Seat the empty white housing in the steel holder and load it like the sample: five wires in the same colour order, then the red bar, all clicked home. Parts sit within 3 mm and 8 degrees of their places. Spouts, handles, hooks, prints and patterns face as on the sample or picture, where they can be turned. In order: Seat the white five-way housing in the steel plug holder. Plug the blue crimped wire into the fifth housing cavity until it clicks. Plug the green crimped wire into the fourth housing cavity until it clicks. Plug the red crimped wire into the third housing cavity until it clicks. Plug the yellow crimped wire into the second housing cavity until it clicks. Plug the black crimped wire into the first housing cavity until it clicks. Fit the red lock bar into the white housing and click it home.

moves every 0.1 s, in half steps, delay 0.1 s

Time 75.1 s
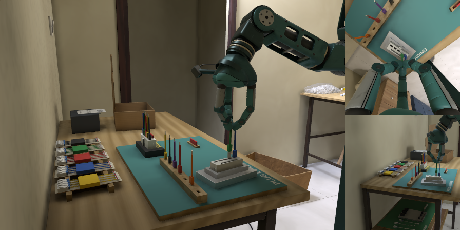C512 R535540405498600502581500559000t500491652i507504652m493504652e613503421

hold
hold
R500494500
R500486500
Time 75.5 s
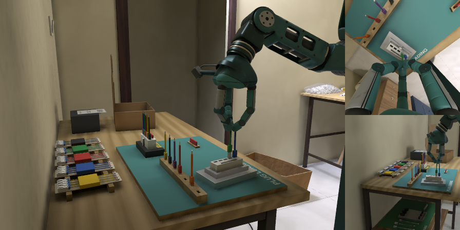C512 R536540405498600502581501559000t500491652i507504652m493504652e613503421

R500488500
R500494500
hold
hold
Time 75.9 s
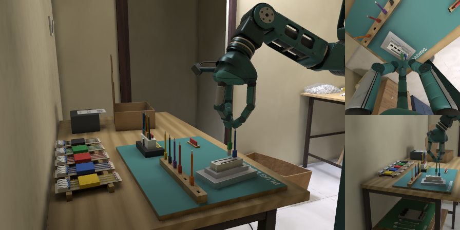C512 R536539405498600502581500559000t500491652i507504652m493504653e613503421

Ri493495495m506495496
Rm506495496
Rm506495496
Ri493495496m506495497
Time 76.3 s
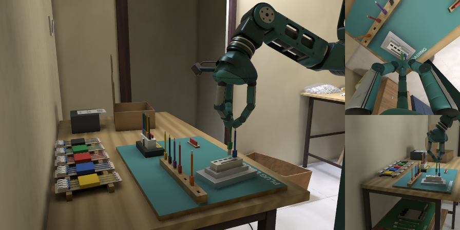C512 R536538405498600502581500559000t500491652i507504652m493504652e613503421

Ri493495496m506495497
R502502500500500498500i493495496m506495497
R500506500498500496500i493495496m506495496
R500508500i493495496m506495496
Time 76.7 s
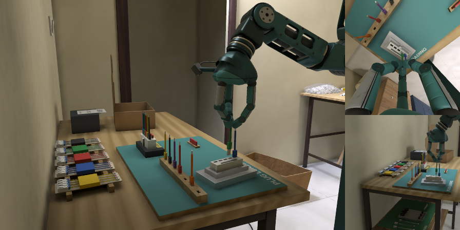C512 R536539405499600502581500559000t500491652i507504652m493504653e612503421

R500508500i493495496m506495496
R500508500i493495496m505495496
R500508500i493495496m505495496
Ri493495496m506495496
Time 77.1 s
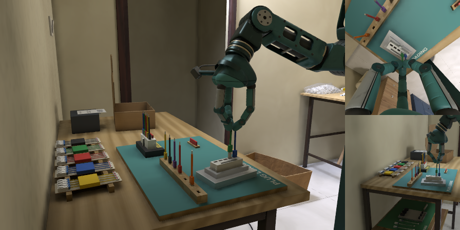C512 R536541405500600501581499559000t500491652i507504652m493504652e613503421

R500502500i493495496m506495497
Ri493495496m506495497
Ri493495496m506495496
Rt500504499i495496497m504496497
R500502500t500501500i498499499m501499499
R500504500t500499500i501500500m499500500
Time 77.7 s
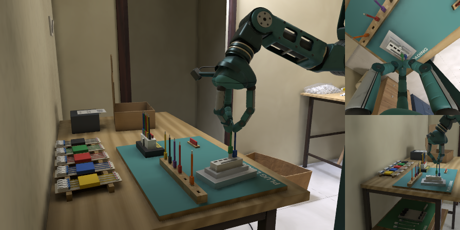C512 R536541405500600501581500559001t500491653i507504652m493504653e613503421

R500516500500502500500m499501500
R500530500500504500500
R500540500498506500500
R500542498
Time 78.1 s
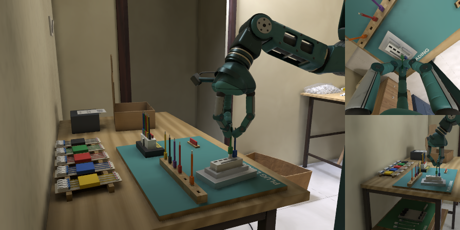C512 R536547405500600501582500557003t500490652i508505653m492505653e614503421

R500534500498502500500
R498522500
R498510500
hold
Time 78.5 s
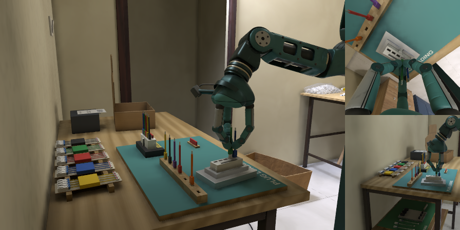C512 R535552405500600500583500556003t500490652i508505652m492505653e615503422

hold
R502510500t500501499i498499499m502499499
R502520500t500505498i493496496m507496496
R502524502
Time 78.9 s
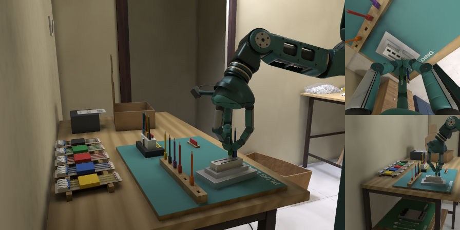C512 R536553404500600500583500556002t500490652i508505652m492505652e616503422

R502522502
hold
R502512500
hold
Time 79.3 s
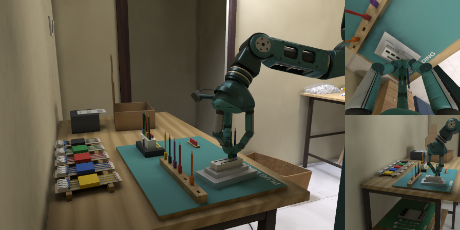C512 R536555405499600500583501556001t500491652i508504652m493504652e616503422

hold
R502504500t500503499i495497498m505497498
R500498500t500501499i498499499m502499499
R498496500t500499500i501500500m499500500
R500492500i501501500m499501500
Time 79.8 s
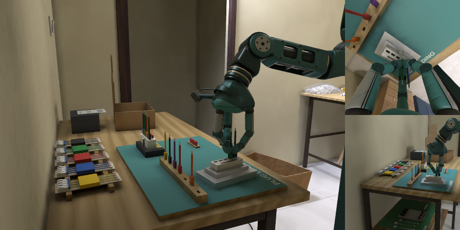C512 R535554405500600500583500556002t500490652i508505652m492505652e616503422

R500478500t500498500i502501500m498501500
R500462500t500497500i502501500m498501500
R500442500t500494500i505503500m495503500
R498430500t500493500i506504500m493504500
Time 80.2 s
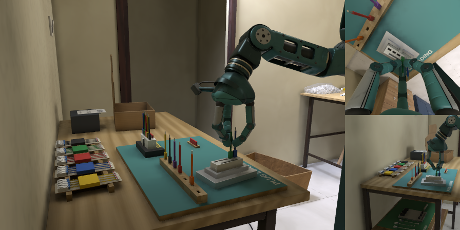C512 R536547405499600500583501556008t500487652i511506652m490506652e615503422

R492436499500492498500t500494500i506503500
R486454497500482498500
R477476494500470500500
R473492493500464500500
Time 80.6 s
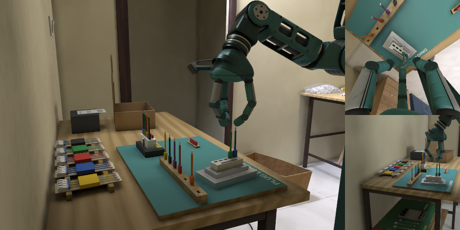C512 R534537404500600500577500563020t500481652i516509652m484509652e610502421

R471500493500462500500
R471502495500460500500
R471504495500460500500
R469506493500460500500
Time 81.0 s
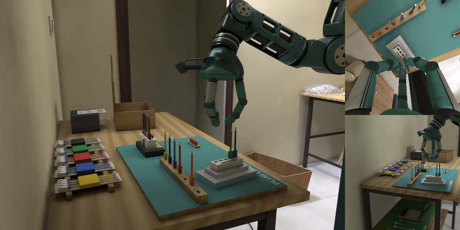C512 R527537403500600500553500585021t500481652i516509652m484509652e598500421

R471508493500462500500
R471508495500462500500
R471506495500462500500
R471506495500460500500
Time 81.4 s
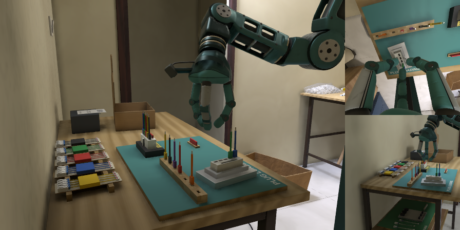C512 R520538401500600500526500597021t500481652i516509652m484509652e589497421

R471506493500460500500
R471506493500462500500
R471506493500462500500
R471508495500462500500
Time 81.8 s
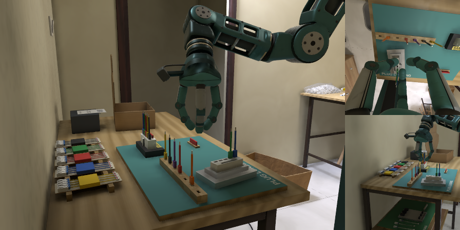C512 R514540400500600500497500600021t500481652i516509652m484509652e579492420

R471508495500460500500
R471508495500460500500
R471510493500462500500
R471510493500464500500
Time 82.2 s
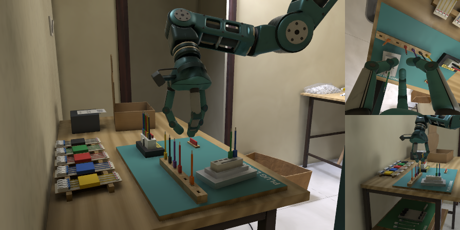C512 R508542399500600500469500595021t500481652i516509652m484509652e568486419

R477512494500470500500
R486512497500480500500
R494508501500490500500
hold
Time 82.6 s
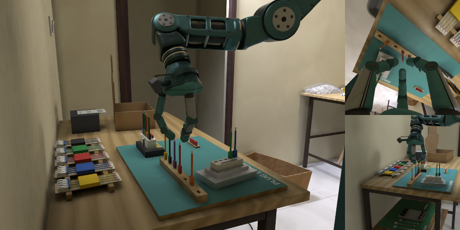C512 R504544398500600500454500589021t500481652i516509652m484509652e562481418

hold
hold
hold
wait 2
R500512500t500504500i496498500m504498500
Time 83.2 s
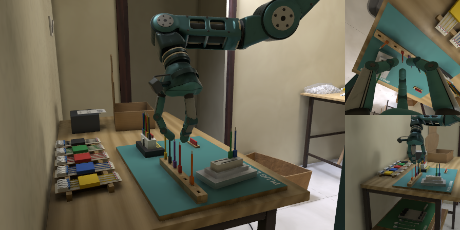C512 R504544398500600500454500589021t500481652i516509652m484509652e562480418

R500522500
R500526500i496498500
R500522500t500504500i496498500m504498500
R500516500i496498500m504498500
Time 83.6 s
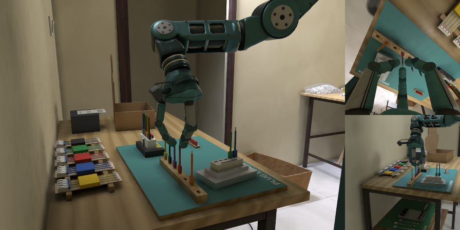C512 R505548398500600500454500589013t500485652i513507652m487507652e561480418

R500510500t500504500i496498500m504498500
Rt500504500i496497500m504498500
Rt500504500i496497500m504498500
Rt500504500i495497500m504498500
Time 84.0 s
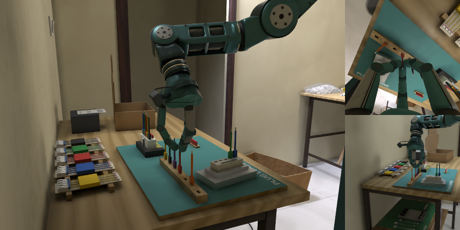C512 R504550398500600500454500589003t500490652i508505653m492505653e561479418

Rt500499500i499499499m501499499
R500498500t500503498i495497496m505497496
R500484500t500505497i493496495m507496495
R502470500500504500500
